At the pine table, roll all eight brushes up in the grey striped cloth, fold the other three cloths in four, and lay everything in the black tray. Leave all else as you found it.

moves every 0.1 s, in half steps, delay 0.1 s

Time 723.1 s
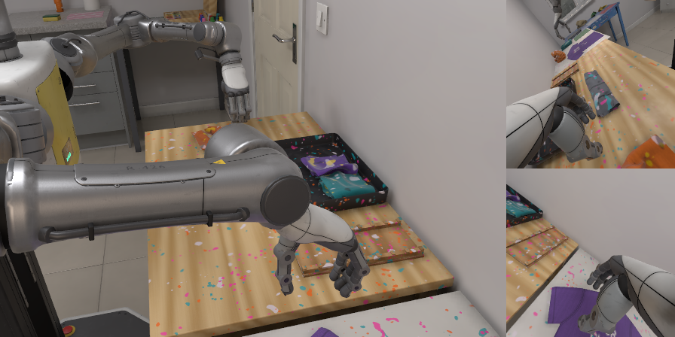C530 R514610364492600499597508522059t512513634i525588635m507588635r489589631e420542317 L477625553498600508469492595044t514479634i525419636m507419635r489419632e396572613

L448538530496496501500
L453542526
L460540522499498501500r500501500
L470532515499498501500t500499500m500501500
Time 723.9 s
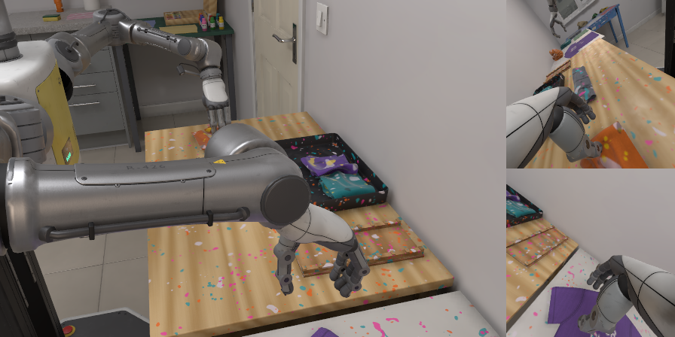C530 R514610364492600499597508522059t512513634i525588635m507588635r489589631e420542317 L462639561497600504467495594042t514478634i525420636m507420635r489420632e379570616

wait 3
L499498499
hold
L500500500
hold
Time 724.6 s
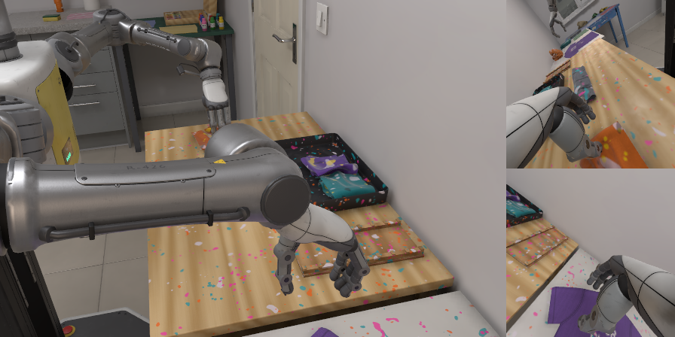C530 R514610364492600499597508522059t512513634i525588635m507588635r489589631e420542317 L462638561497600504467495594042t514478634i525420636m507420635r489420632e379570616

hold
L497506500
L497514500
L497524500
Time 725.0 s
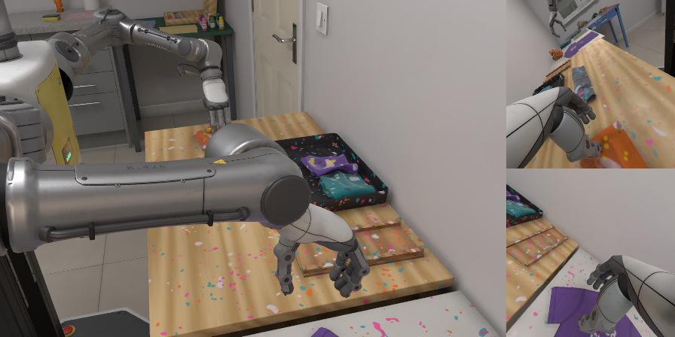C530 R514610364492600499597508522059t512513634i525588635m507588635r489589631e420542317 L462639561497600505467495594042t514478634i525420636m507420635r489420632e379571616

L497530500
L499532501
L499528501
L497520500
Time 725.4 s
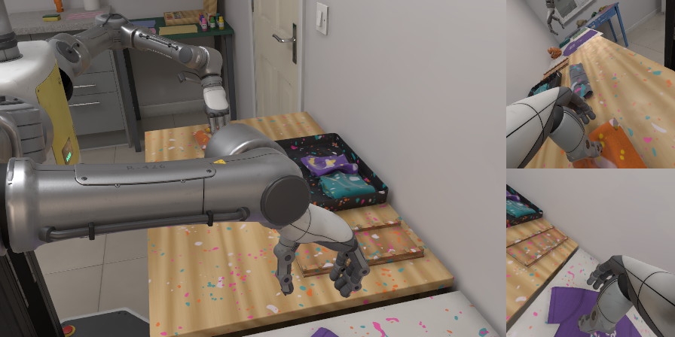C530 R514610364492600499597508522059t512513634i525588635m507588635r489589631e420542317 L462645561496600504467495594042t514478634i525420636m507420635r489420632e380574616

L497512500499500499500
L497510500
L499508499
L499508499
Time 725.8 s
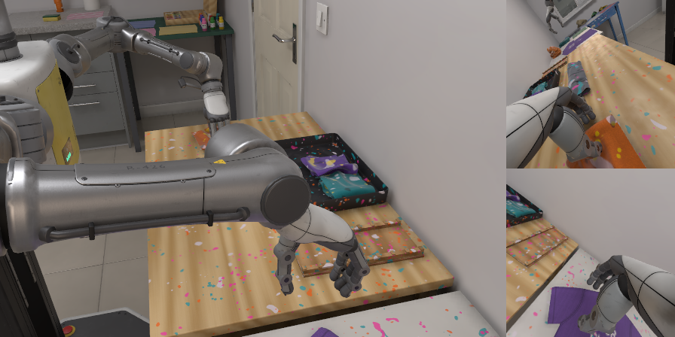C530 R514610364492600499597508522059t512513634i525588635m507588635r489589631e420542317 L462649561497600504466495594042t514478634i525420636m507420635r489420632e380576616

L497506500
L499504501
L499502501
hold
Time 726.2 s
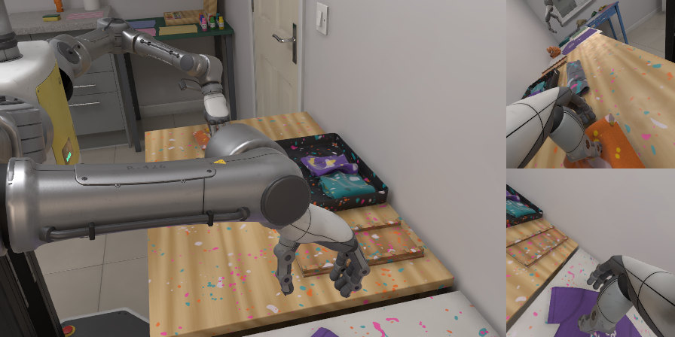C530 R514610364492600499597508522059t512513634i525588635m507588635r489589631e420542317 L462650561497600504466496594042t514478634i525420636m507420635r489420632e380577616

L497500500
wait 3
L499498501t500498500i500502500m500502500r500502500
L497498503501500501500t500496500m500501500r500505500
L496498504t501492498i500505499m500502499r500506500
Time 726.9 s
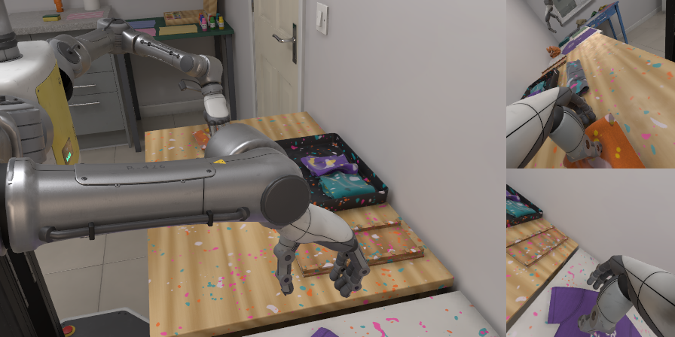C530 R514610364492600499597508522059t512513634i525588635m507588635r489589631e420542317 L462651561497600504466495594041t514478634i525420636m507421635r489420632e380577616

Lt500498500i500503500m500502500r500502500
L498498504501500499500i500501500m500500501r500503500
L498500504t500498500i500501500m500501500
L496500504t500500501m500501500
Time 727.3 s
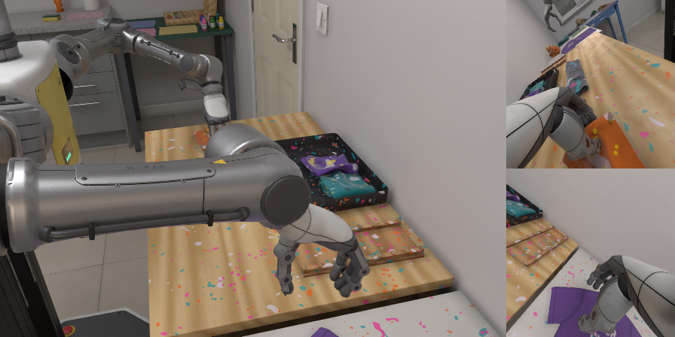C530 R514610364492600499597508522059t512513634i525588635m507588635r489589631e420542317 L462651562497600505466494594035t514474634i525424635m507422636r489425632e380577616

L496498504501500501500t501497500i500505500m500505500r500503500
L497498503t501496500
L498498504t501495500i500504500m500505500r500504500
Lt501496500i500504500m500506500
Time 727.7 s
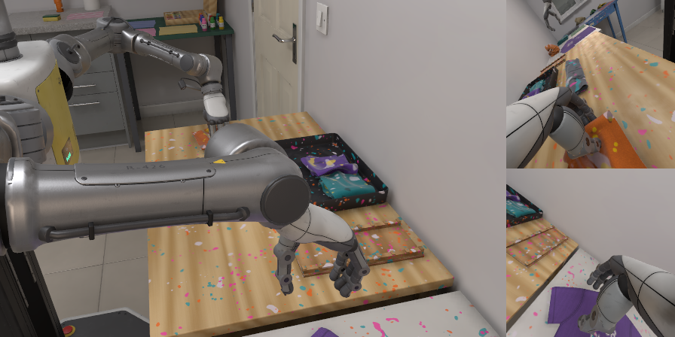C530 R514610364492600499597508522059t512513634i525588635m507588635r489589631e420542317 L462651563496600506467493594027t515471634i525429635m507427636r489429632e380576616

L496498504t500497499i500502499m500502499r500504500
L496500504t500493498i499505499m500503499r500505500
L497500503503500500500t501489497i499507498m500503499
L497498503t500491498
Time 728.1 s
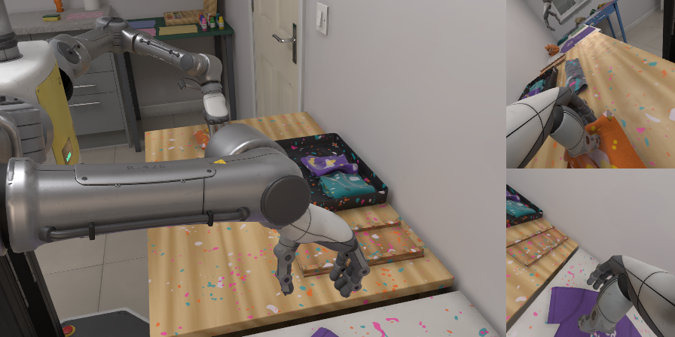C530 R514610364492600499597508522059t512513634i525588635m507588635r489589631e420542317 L461651564496600506467493594019t516466633i525432635m507430635r489433632e379576616

L497498503t500494499
L497498506t499497499m500501500r500502500
Lt499498499i500501500
L496500504t499498499i500502500m500502499
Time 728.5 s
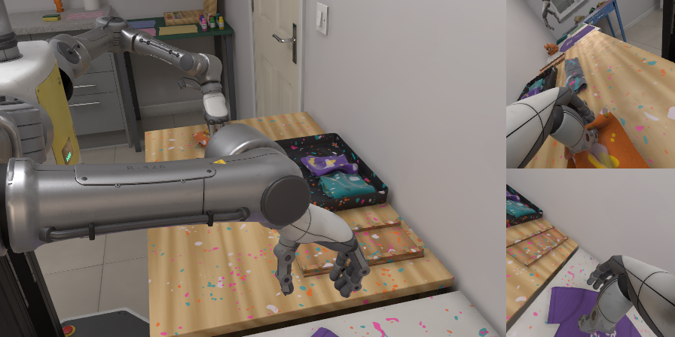C530 R514610364492600499597508522059t512513634i525588635m507588635r489589631e420542317 L461651565496600507467492594006t517458632i524437633m507433634r489436632e379576616

L496500504501500501500t499498500m500502500
Lt499499500r500501500
L498498504t499498500
Lt499498500i500502500m500501500r500502500
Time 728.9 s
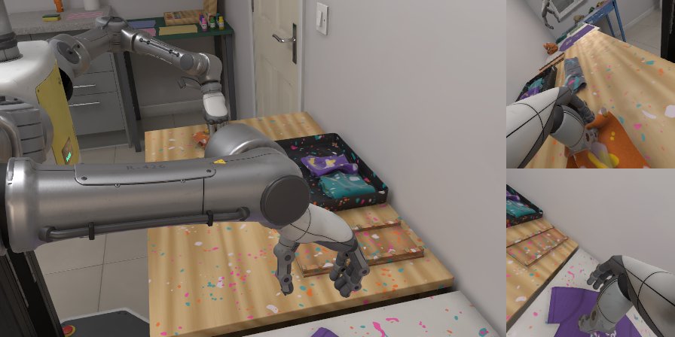C530 R514610364492600499597508522059t512513634i525588635m507588635r489589631e420542317 L461651565495600507467491594004t518457631i524438634m507435634r489437632e379576616

Lt499498500
Lt499497500i500503500m500502500
Lt499497499r500502500
Lt500496499i500503499m500503499
Lt500496499i500504499r500502500
Lt500496499
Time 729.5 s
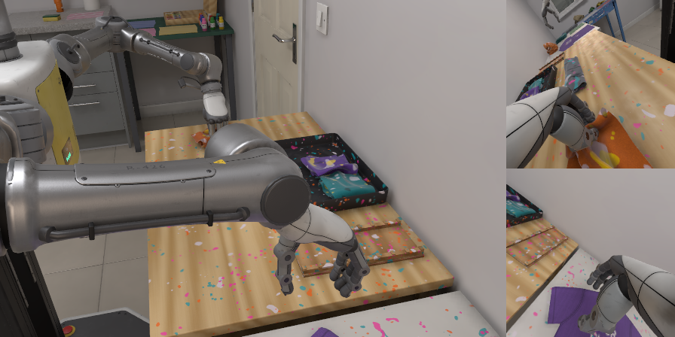C530 R514610364492600499597508522059t512513634i525588635m507588635r489589631e420542317 L461651566495600507467491594001t518456632i525440634m507437634r489440632e379575616

Lt500496499
Lt500495499i499504499m500503500r500501500
Lt500495499
Lt500495498r500502500
L497496500501500499500t500494498i499505499m500503499
L499494501t500494498
L497488503503498500500t500494498
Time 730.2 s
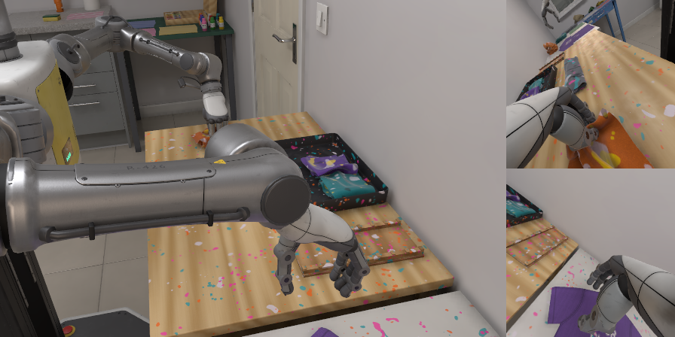C530 R514610364492600499597508522059t512513634i525588635m507588635r489589631e420542317 L461650566496600508467491594001t518456633i524440635m507438635r489443632e379575616

L497484506t500493498i500505498m500503499r500501500
L498480504t500493498
L498478504501502501500t500493498
L498474504503502500500t500493498i499505498e501484499
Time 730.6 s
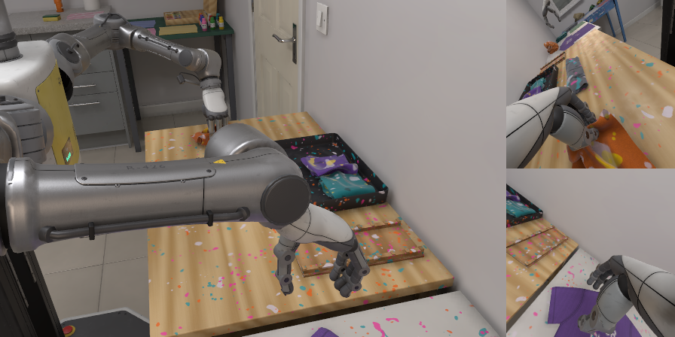C530 R514610364492600499597508522059t512513634i525588635m507588635r489589631e420542317 L461647567495599509466490593001t518456633i525440635m507438635r489444632e378573616

L497470506503502500500t500493498m499503499e504478499
L496466507506502500500t500493497i499506498
L497462508506502500500t500493497r500501500
L500460508504502499500t500493497
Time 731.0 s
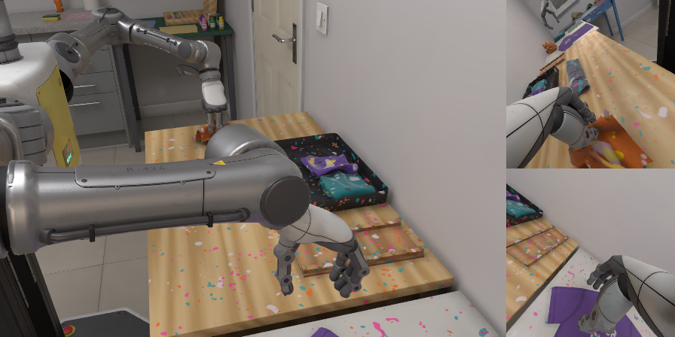C530 R514610364492600499597508522059t512513634i525588635m507588635r489589631e420543317 L460641568495599513468486594000t518456633i525440635m506439635r489444632e378569616

L498464507503504500500t500492497
L498472507503504500500t500492498
L498480504t500492498m500503499
L497490503501500501500t500492497
